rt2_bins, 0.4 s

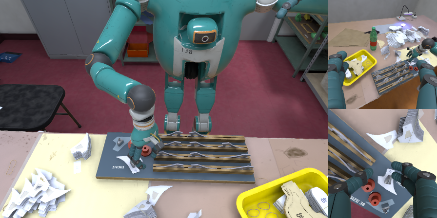R 555 -174 111, 20 1 -98, 69 -71 13, 34, tips 0 -26 145, 12 25 147, -12 25 147. L 405 221 497, 76 -41 -50, -44 -90 7, 126, tips 0 75 145, 12 -74 147, -12 -74 147. Base. Camera 881 -97 716, -67 -4 -74, -5 100 -1

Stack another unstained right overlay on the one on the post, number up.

0 118 199 140 133 71 119 186 128 128 128 128 128 128 128 128 128 128 128 128 128 128 128 0 128 128 128 128 128 128 128 128 128 128 128 128
